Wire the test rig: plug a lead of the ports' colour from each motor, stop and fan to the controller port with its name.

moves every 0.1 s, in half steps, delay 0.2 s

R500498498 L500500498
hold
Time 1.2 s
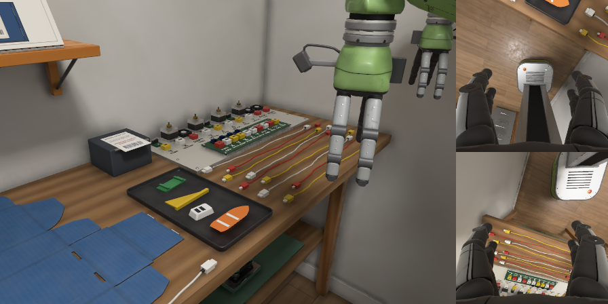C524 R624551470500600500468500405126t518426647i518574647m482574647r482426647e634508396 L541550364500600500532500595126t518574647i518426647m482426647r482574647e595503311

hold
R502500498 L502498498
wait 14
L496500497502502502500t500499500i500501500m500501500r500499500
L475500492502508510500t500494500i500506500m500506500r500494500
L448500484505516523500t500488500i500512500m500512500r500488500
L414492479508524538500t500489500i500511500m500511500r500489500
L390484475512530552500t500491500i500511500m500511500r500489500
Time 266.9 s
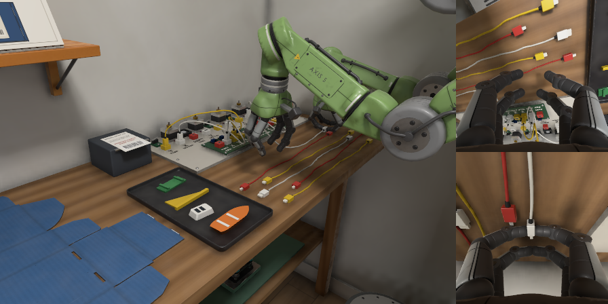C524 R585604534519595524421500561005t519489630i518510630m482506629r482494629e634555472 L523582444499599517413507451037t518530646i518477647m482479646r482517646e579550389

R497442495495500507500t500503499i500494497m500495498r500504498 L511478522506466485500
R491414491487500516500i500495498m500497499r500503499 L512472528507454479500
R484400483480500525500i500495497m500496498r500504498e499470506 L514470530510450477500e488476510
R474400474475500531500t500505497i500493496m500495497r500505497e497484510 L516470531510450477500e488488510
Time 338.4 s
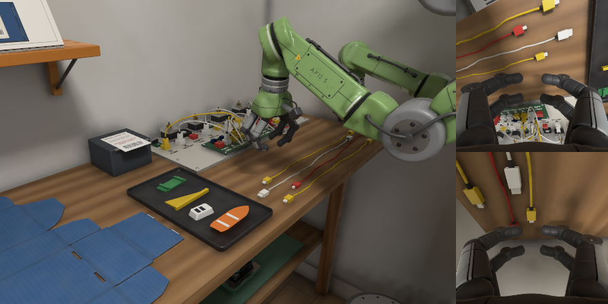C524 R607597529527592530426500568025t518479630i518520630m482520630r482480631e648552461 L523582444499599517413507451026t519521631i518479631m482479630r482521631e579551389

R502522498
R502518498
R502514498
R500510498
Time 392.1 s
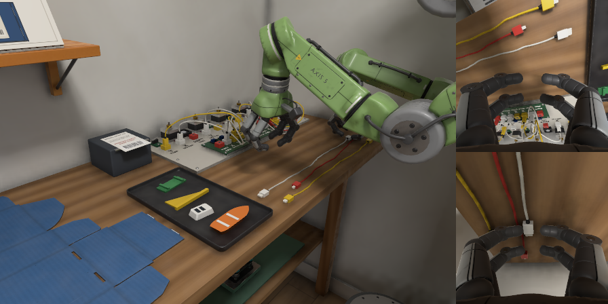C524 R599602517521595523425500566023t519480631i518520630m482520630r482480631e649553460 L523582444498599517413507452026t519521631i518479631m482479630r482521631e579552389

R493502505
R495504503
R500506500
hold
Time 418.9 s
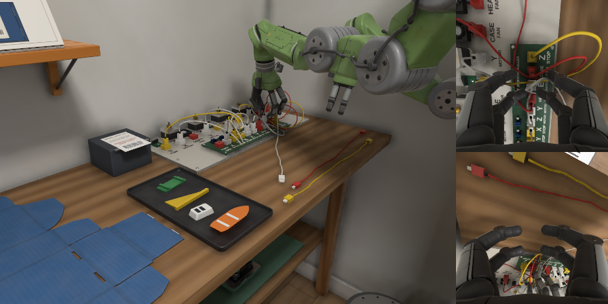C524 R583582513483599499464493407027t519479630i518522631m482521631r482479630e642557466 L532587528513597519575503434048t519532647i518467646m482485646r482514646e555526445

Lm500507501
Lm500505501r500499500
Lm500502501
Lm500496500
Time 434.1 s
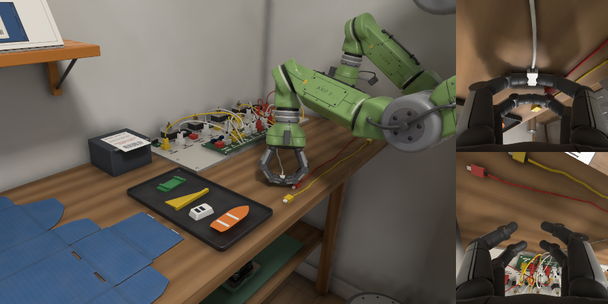C524 R583582513483599499464493407037t519469646i518522646m482521646r482483646e642557466 L532604435497596473599500489010t518513630i518487630m482494630r482506630e580547390

R470470483488498510500e495464505 L501442506510504500500t500497499i500506497m500505498r500495498e500502500
R463462478486500512500 L502414512520510501500t500498499i500505498m500504498r500496498
R459460476484500514500 L505400521530516501500t500497499
R458458473484500514500 L505402531536520501500t500496498i500507497m500505497r500495497e510482485
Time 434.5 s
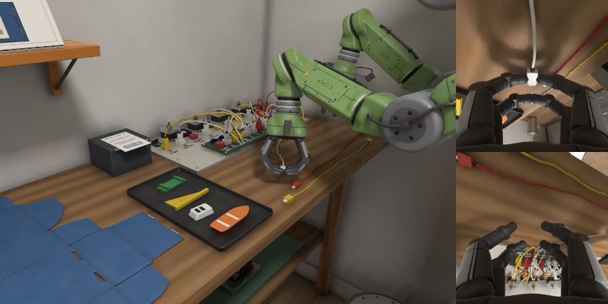C524 R576577510477597492465484408038t519468647i518523646m482521646r482482646e640551467 L532593436496598480599501485011t518513631i518487630m482494630r482506630e580546388

R455456475484500514500 L507422548544524501500t500495497i500508496m500507496r500493496
R455458477484500514500e488468512 L509450562550526502500t500494496i500509495m500508495r500492495
R457460477483498516500e489468506 L511476573553526500500t500493496i500510495m500509495r500491495
R457460475483498516500e489474508 L512492579553528500500i500511494m500510494r500490494e500532500
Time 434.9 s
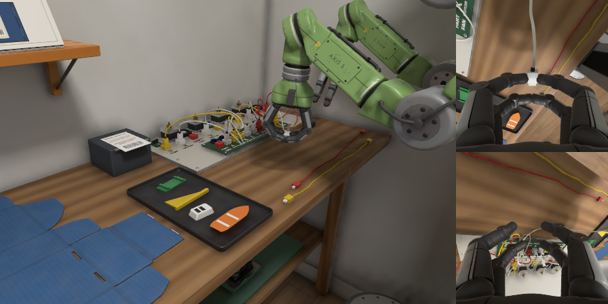C524 R568569505469593482467472410038t519468647i518523646m482521646r482482646e638547470 L533577445494600507596508472010t518513630i518487630m482494630r482506630e582544386

R459466476486500514500 L512504581552528502500
R463474476488500512500 L512508583554528502500
R471494479491500509500 L513516587554528502500
R478508483 L514522591554528502500
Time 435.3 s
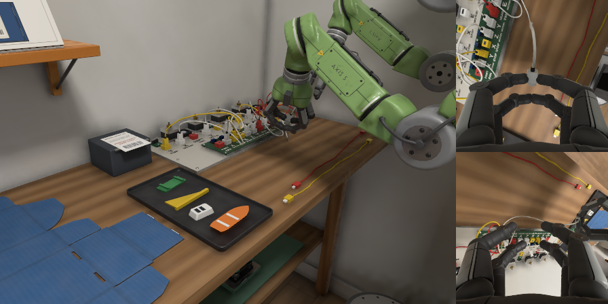C524 R557561499460587471472458414038t519468647i518523646m482521646r482482646e635541472 L536576465500588548588523458010t518513630i518487630m482494630r482506630e584555385

R486520486498500502500 L514528591554528502500
R492522489 L515530589555526500500
R495518491500500502500 L511526574544520501500
R499512494 L508520554532514501500
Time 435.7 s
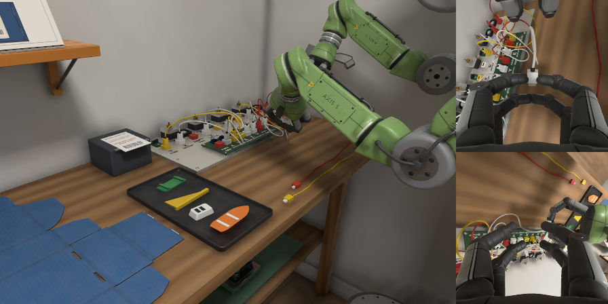C524 R553564496458585468473455415038t519468647i518523646m482521646r482482646e634544472 L539580485512564576578541453010t518513630i518487630m482494630r482506630e584563385

R501506496 L506512529518508501500
hold
Lt500494497i500509495m500508495r500492495
L502500498502500500500t500496498i500506497m500505497r500495497
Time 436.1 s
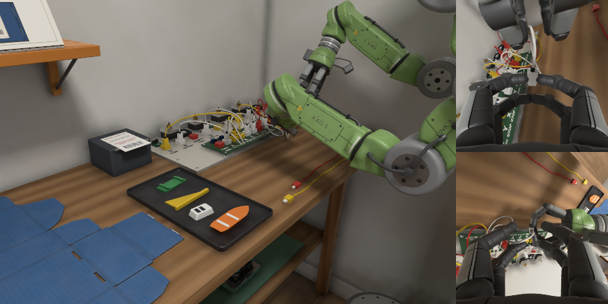C524 R553566495457585469473455415038t519468647i518523646m482521646r482482646e634545471 L540583493518552584575548454010t518513630i518487630m482494630r482506630e582565386

Lt500497499i500505498m500504498r500496498e497512504
hold
hold
R501508496498500500500
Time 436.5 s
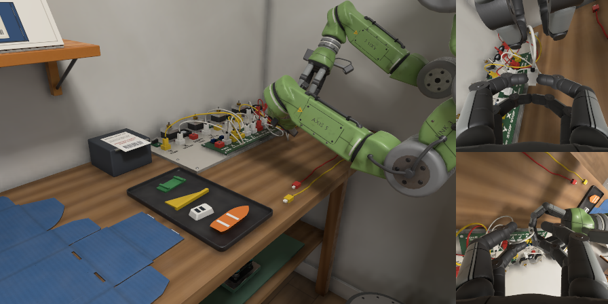C524 R553566495457585469473455415038t519468647i518523646m482521646r482482646e634545471 L540583493518551584575549455011t518514631i518487631m482494630r482506630e582566386

R499516494498498502500
R495526491495496503500
R494530489495496503500
R492530489
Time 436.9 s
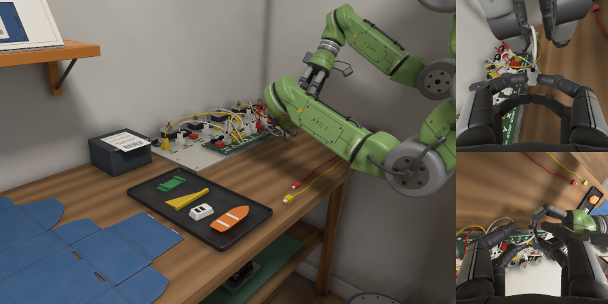C524 R552569494457584466474453416038t519468647i518523646m482521646r482482646e635547471 L541583493518551584575549455011t518514631i518487631m482494630r482506630e582566386

R494524489
R496518489
R497512491
hold
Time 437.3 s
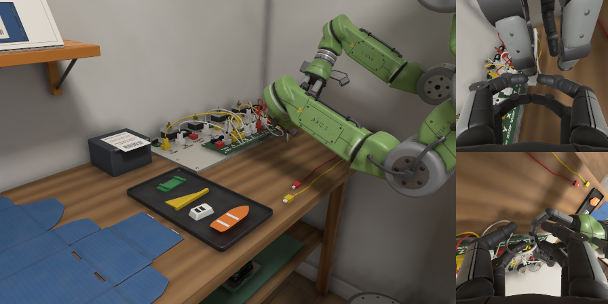C524 R551575492457583465475452416038t519468647i518523646m482521646r482482646e635550470 L540583493518551584575549455011t518514631i518487631m482494630r482506630e582566386

hold
hold
Rm500485497r500518493
Rm500482493r500519492
Rm500482493r500519491
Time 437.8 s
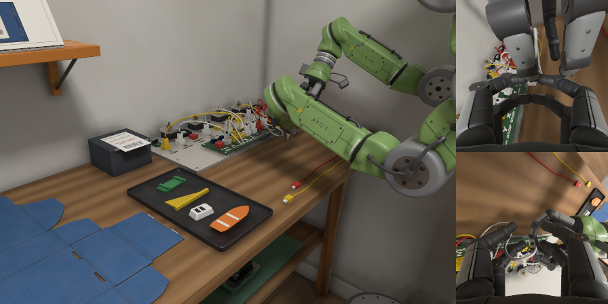C524 R550576492457583465475452416038t519468647i518523646m482518646r482486645e635550470 L540583493518551584575549455011t518514631i518487631m482494630r482506630e582566386

Rm500482491r500517489
Rm500482491
Rr500517490 Li499505497
Lt501495498i499507497m500505497r500495497
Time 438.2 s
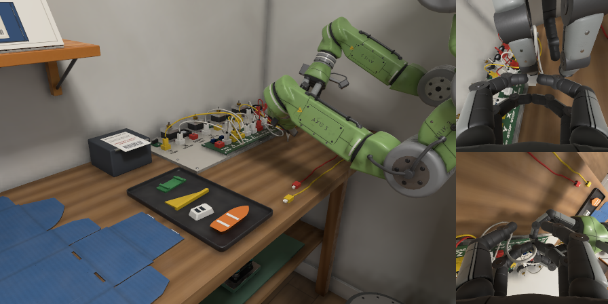C524 R550576492457583465475452416038t519468647i518523646m482510644r482493642e635550470 L541583493518551584575549455011t518513630i518487631m482494630r482506630e583566386

Lt501495497i499508496m500507496r500493496
Lt500494496i499509495m500508495r500492495
Li499510495m500509495r500491495
Lt500495497i499509495m500508495r500492495
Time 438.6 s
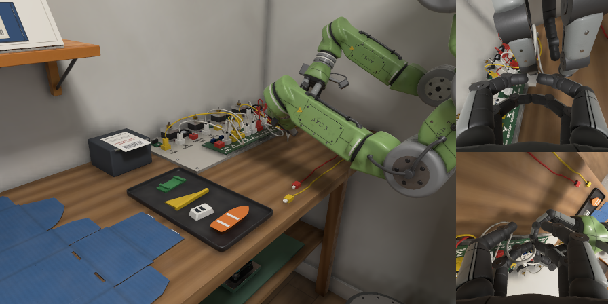C524 R550576492457583465475452416038t519468647i518523646m482510644r482493642e635550470 L541583493518551584575549455010t519513630i518487630m482494630r482506630e583566386

Lt500497499i499505498m500504498r500496498
Li499505498
R502498498 Li499505498
R504496499 Lt500496498i499506497m500505497r500495497
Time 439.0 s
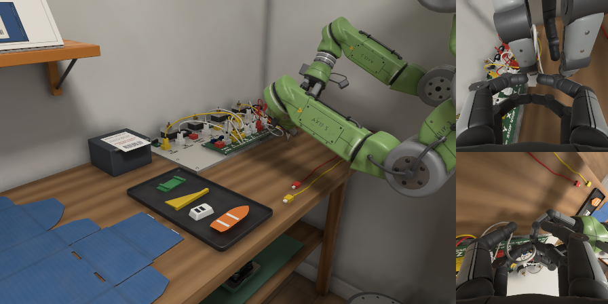C524 R550576492457583465475452416038t519468647i518523646m482510644r482493642e635550470 L541583493518551584575549455011t518513630i518487630m482494630r482506630e583566386

Lt500495498i499507497m500506497r500494497
Lt500495497i499508496m500507496r500493496
R502498498 Lt500494497i499509496m500508495r500492495
Lt500493496i499510495m500509494r500491494
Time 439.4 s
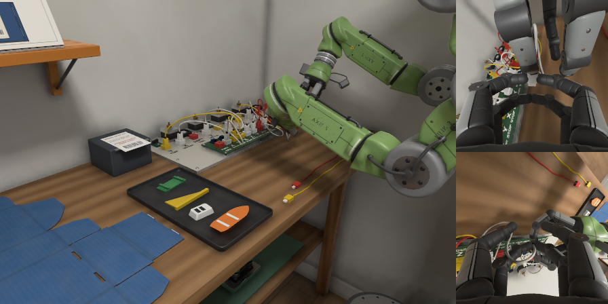C524 R551576492457583465475452416038t519468647i518523646m482510644r482493642e635550470 L541583493518551584575549455010t518513630i518487630m482494630r482506630e583566386

Li499511495m500510494r500490494
Li499511494
Li499511495
Lt500495498i499508497m500507496r500493496
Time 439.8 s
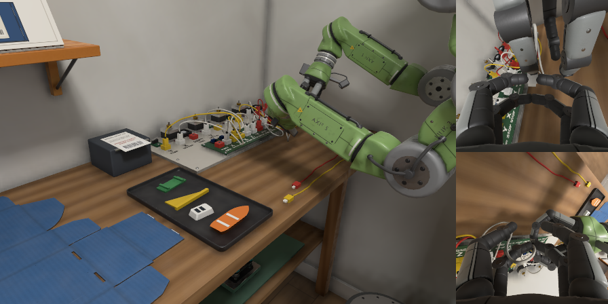C524 R551576492457583465475452416038t519468647i518523646m482510644r482493642e635550470 L541583493518551584575549455010t518513630i518487630m482494630r482506630e583566386

Lt500499499i500502499m500502499r500498499
Lt500501500i500499500m500499500r500501500
Lt500501500i500499500
Lt500502500i500498500m500498500r500502500
Lt500502500i500498500m500498500r500502500
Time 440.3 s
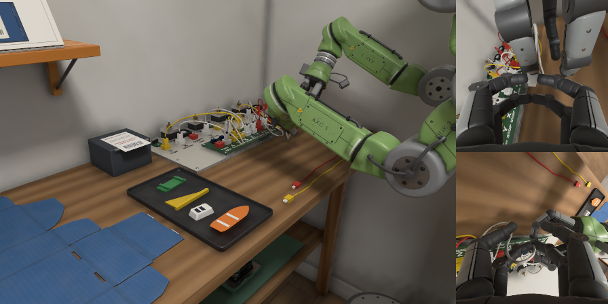C524 R551576492457583465475452416038t519468647i518523646m482510643r482493642e635550470 L541583493518551584575549455012t518514630i518486630m482493630r482507630e583566386

Lt500506500i500494500m500492500r500508500
Lt500507500i500492500m500487500r500513500
Lt500504500i500495500
Li500498500
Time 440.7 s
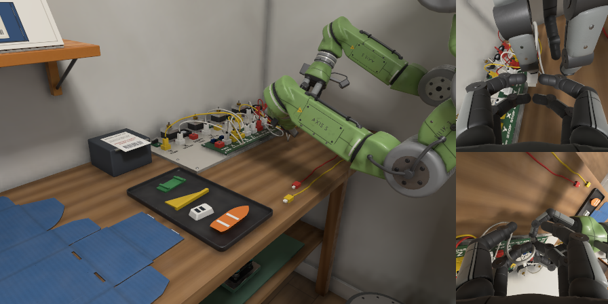C524 R551576492457583465475452416038t519468647i518523646m482510643r482493642e635550470 L540583493518551584575549455021t518519630i518482630m482488630r482512630e582566386

hold
hold
hold
hold
L501496496
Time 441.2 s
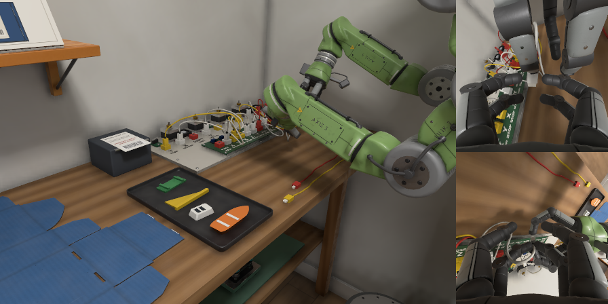C524 R551576492457583465475452416038t519468647i518523646m482510643r482493642e635550470 L540583493518551584575549455027t518522630i518478630m482479630r482521630e582566386

L498488484
L497482467498502500500e507502495
L501480443493510503500e509498495
R498496502498502500500 L509484427489522506500e507494497
R488490510496512497500 L524498425480534511500
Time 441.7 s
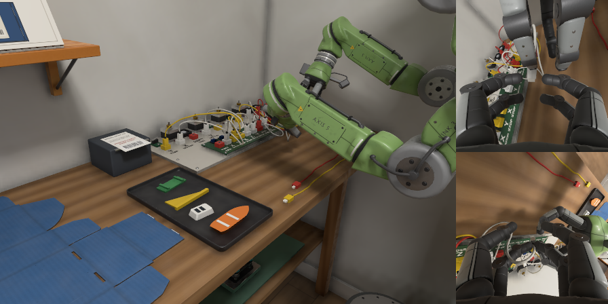C524 R551576492457583465475452416038t519468647i518523646m482510643r482493642e635550470 L540580486519553583573548452027t518521630i518478630m482479630r482521630e584566385

R474484522493522493500 L535516430476544514500
R458472534490536488500 L539522433473548516500
R447464544488546484500 L535524432473550518500
R444464548488550484500 L524520435473550520500
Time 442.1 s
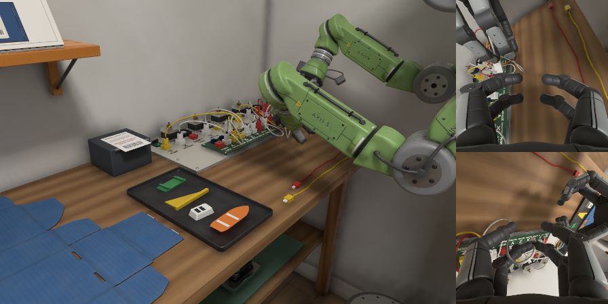C524 R545572497456584467461449423038t519468647i518523646m482510643r482493642e631547474 L547582471534567566552545427027t518521630i518478630m482479630r482521630e584564385

R444468546486550484500 L516518438477550521500
R447476540486550484500 L503514440480550523500
R450484535486552484500 L493510440482550528500
R453492531488552484500 L482506445483550530500
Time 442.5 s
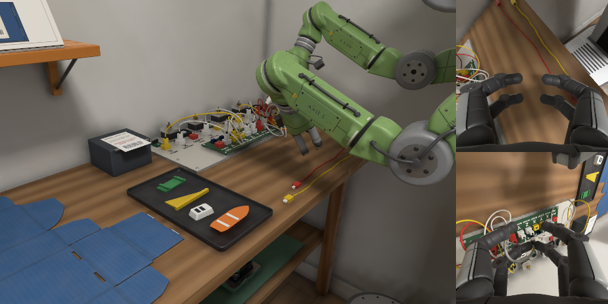C524 R533566507456586474431449448038t519468647i518523646m482510643r482493642e620540481 L550587457541581541516537409027t518521630i518478630m482479630r482521630e582559387

R455496530488552484500 L476504448487550530500
R457502528486550484500 L468502455490550529500
R458504526486550484500 L465498462493548531500
R458506526486552484500 L462494474497548532500
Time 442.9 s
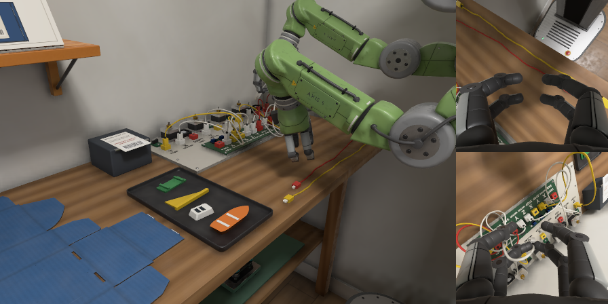C524 R524566513459589481412456483038t519468647i518523646m482510643r482493642e611534485 L544588446533592520476528407027t518521630i518478630m482479630r482521630e582550387

R456506526488552484500 L458490483501548533500
R458506526488550484500 L454486495505548531500
R458506526486550484500 L453484503507548531500
R458506526486552484500e446466522 L450482507510548530500e486514510
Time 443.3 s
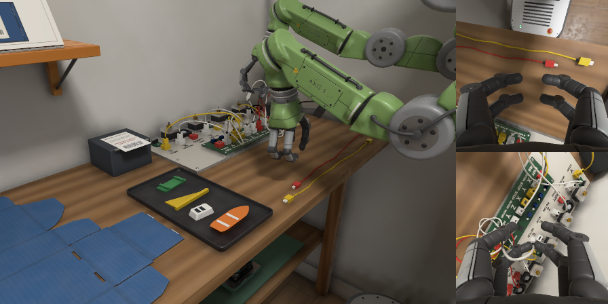C524 R516567518464592485407466515038t519468647i518523646m482510643r482493642e603529488 L536587442519598512444520419027t518521630i518478630m482479630r482521630e581549388

R458508526486550484500 L454482509510546528500
R458516524488550484500 L462484508509536524500e491510509
R460528522488548484500 L475488506505526517500e493508505
R473556516492534489500e470480514 L488492502502514510500e495504503
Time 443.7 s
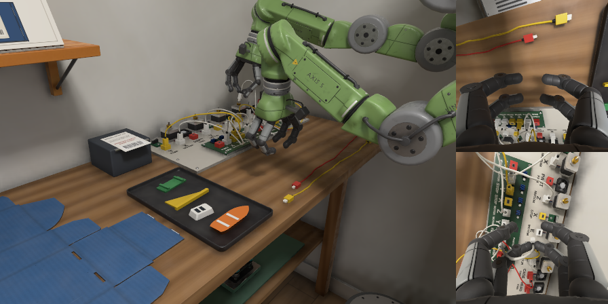C524 R505569525472595487418483555038t519468647i518523646m482510643r482493642e590519494 L524583444502599515416510446027t518521630i518478630m482479630r482521630e578553390

R486574510497518495500
R497562504
R502534500500502500500
R502514498
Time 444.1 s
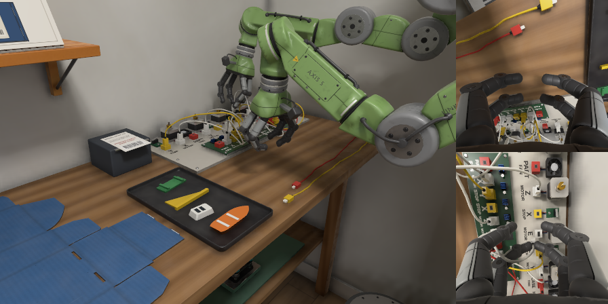C524 R501582527475596488428490568038t519468647i518523646m482510643r482493642e584517497 L522582444498599516413506452027t518521630i518478630m482479630r482521630e578554390

Re502530500
hold
Re502520498
hold
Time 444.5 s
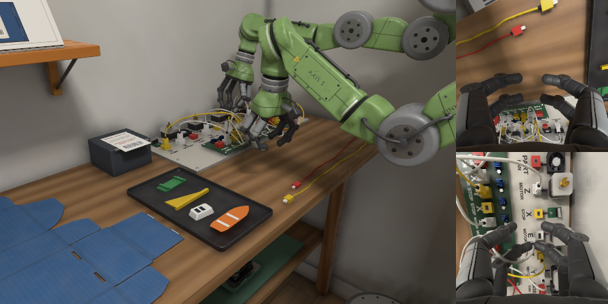C524 R501584527475596488428490569038t519468647i518523646m482510643r482493642e584520497 L522582444498599516413506452027t518521630i518478630m482479630r482521630e578554390

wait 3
R504498499 L502500500
R506498499
hold
hold
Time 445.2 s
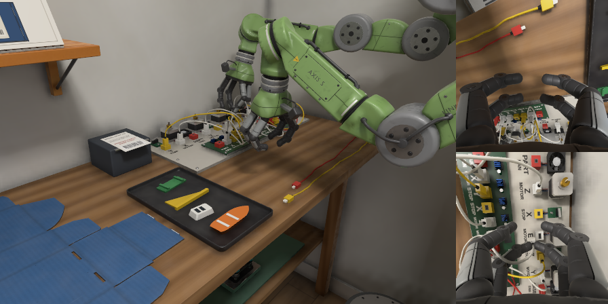C524 R501584527475596488428490568038t519468647i518523646m482510643r482493642e584521497 L522582444498599516413506452027t518521630i518478630m482479630r482521630e578554390

R500498502
R493504507
R488510512498498502500
R484512514496496501500
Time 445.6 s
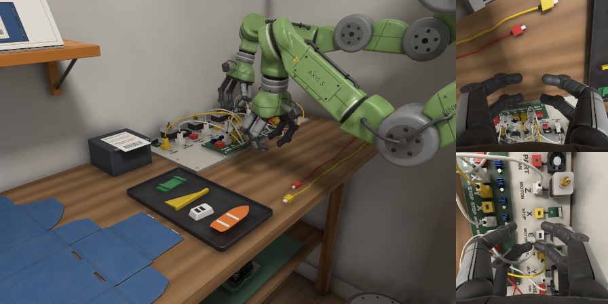C524 R501584528475596488428490568038t519468647i518523646m482510643r482493642e583520498 L522582444498599516413506452027t518521630i518478630m482479630r482521630e578554390

R484510514
R491506509
R500504502
hold
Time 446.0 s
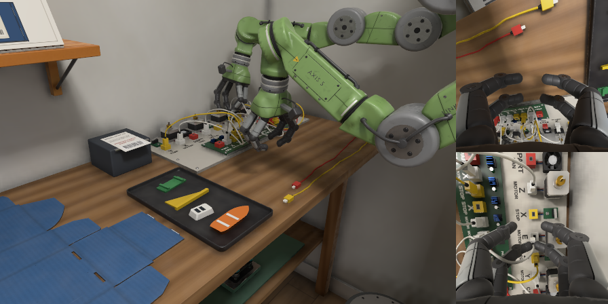C524 R497586531476596485427492567038t519468647i518523646m482510643r482493642e579516501 L522583444498599516413506451027t518521630i518478630m482479630r482521630e578554390

R504500499
hold
hold
R502498498
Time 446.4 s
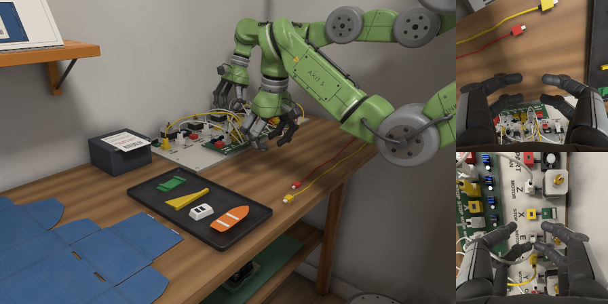C524 R497587531475596485427491567038t519468647i518523646m482510643r482493642e579516501 L523582444498599516413506452027t518521630i518478630m482479630r482521630e578554390

hold
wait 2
R503498496498498500500
R501500494
R501500496500498500500
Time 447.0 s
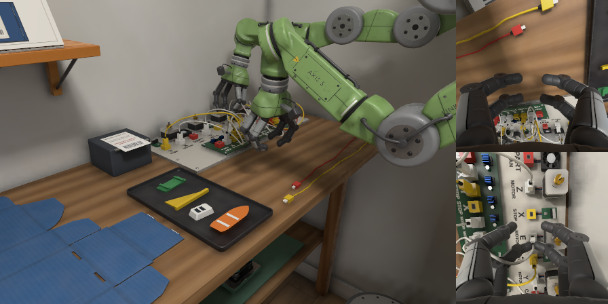C524 R497587531475596485427491567038t519468647i518523646m482510643r482493642e579516501 L522582444498599516413506452027t518521630i518478630m482479630r482521630e578554390

R502504498
R504502501
R506504501
R504504499
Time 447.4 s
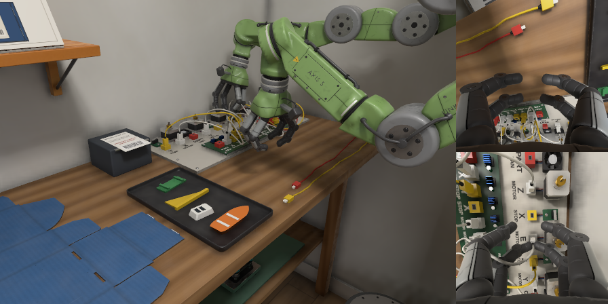C524 R497588530476596485426492566038t519468647i518523646m482510643r482493642e578516502 L522582444498599516413506452027t518521630i518478630m482479630r482521630e578554390

R504504499
hold
R504502499
hold
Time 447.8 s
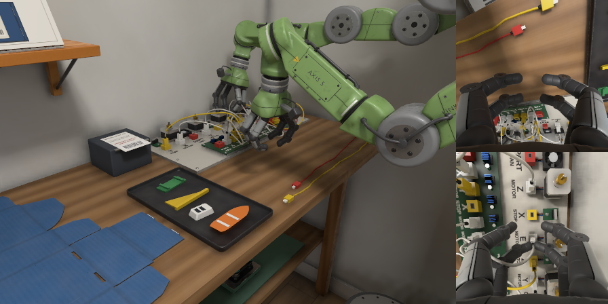C524 R497589531476596485426492566038t519468647i518523646m482510643r482493642e578516502 L522582444498599516413506452027t518521630i518478630m482479630r482521630e578554390

hold
R502510498
R502520500500502502500
R503528496
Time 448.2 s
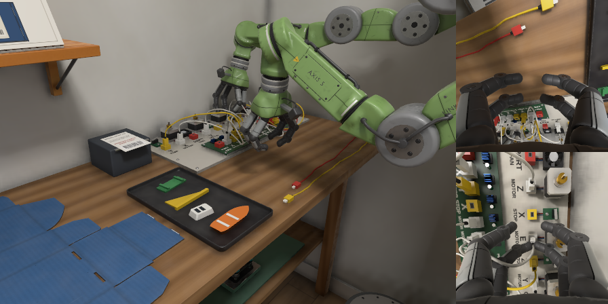C524 R497589531475596485426491566038t519468647i518523646m482510643r482493642e578516502 L523582444498599516413506452027t518521630i518478630m482479630r482521630e578554390

R505532493
R507530491e502524498 Le498498502
R507532491
R507532491
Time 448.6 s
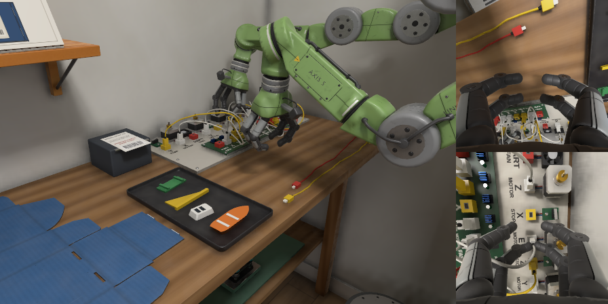C524 R497591531474596486427490567038t519468647i518523646m482510642r482494641e578518502 L523582444498599516413506452027t518521630i518478630m482479630r482521630e578554390

hold
hold
R505518495
R504506499
R502500498
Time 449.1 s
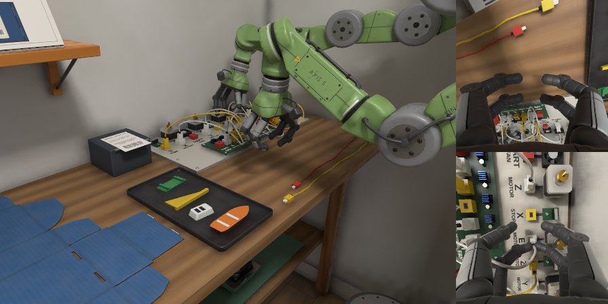C524 R497591531474596487427489567038t519468647i518523646m482511642r482494640e578519501 L523582444498599516413506452027t518521630i518478630m482479630r482521630e578554390

R504496499
R505496497
L504498499
hold
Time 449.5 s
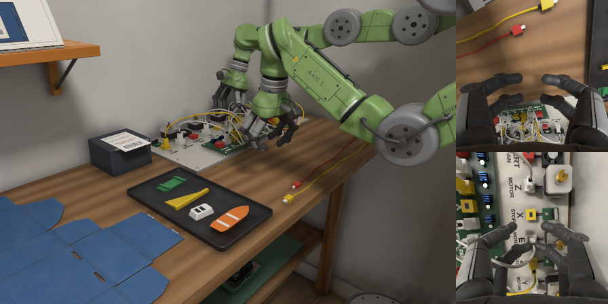C524 R497591531475596485426491567038t519468647i518523646m482510643r482493641e579518502 L522583444498599516413506451027t518521630i518478630m482479630r482521630e578554390

hold
hold
hold
Rt500500494i500512488m500515490r500483491
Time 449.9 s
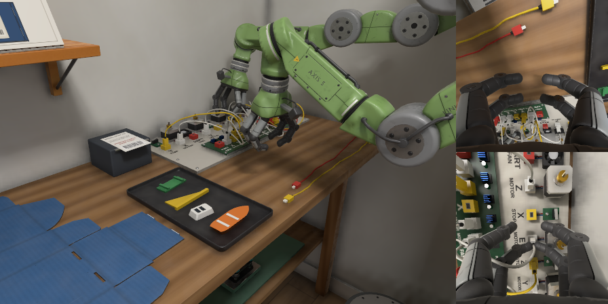C524 R497591531475596485426491567038t519468647i518523646m482510643r482494641e579518502 L523582444498599516413506452027t518521630i518478630m482479630r482521630e578554390

R502494498t500492494i500518496m500539494r500455495
R505486497t500485502i500522503m500551499r500446502
R509476497i500516507m500530507r500470508e507504497
R516460502505498497500m500520507r500494507e507502495
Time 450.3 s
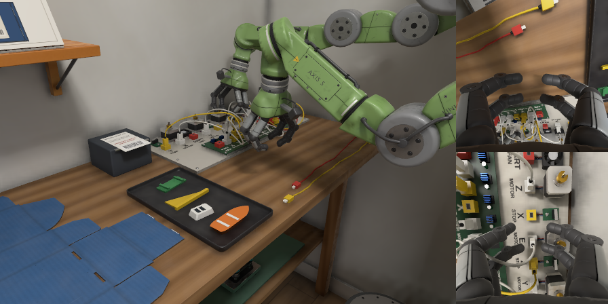C524 R497590531475596485426491567062t519461643i518539643m482536639r482458639e579518501 L523582444498599516413506452027t518521630i518478630m482479630r482521630e578553390

R523444510507498491500m500514505r500506505e509494495
R536430516512500488500m500503503
R545422521517500484500m500493501r500503501
R551414524519500483500m500491500
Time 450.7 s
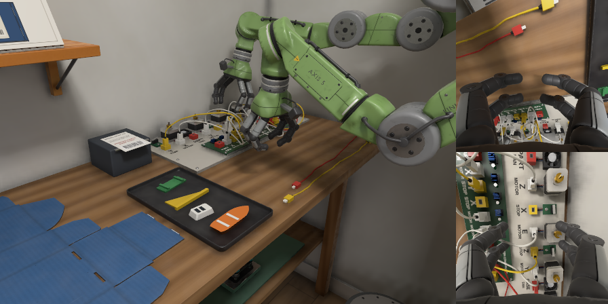C524 R502579533479597490426491566077t519454647i518547647m482557646r482452646e582519500 L522583444498599516413507451027t518521630i518478630m482479630r482521630e578553390

R549416524519500483500m500493500
R540424516514500488500
R529438508507500491500
R516464504503500494500
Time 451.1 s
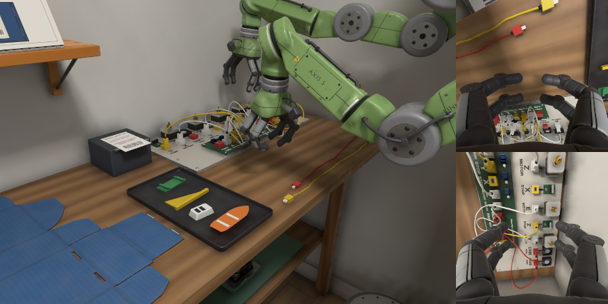C524 R511563537489599502425490565077t519454647i518547647m482548646r482453647e584513498 L523582444498599516413506451027t518521630i518478630m482479630r482521630e578553390

hold
R502498498500500498500
R502498498
R507498497 Lt500499500
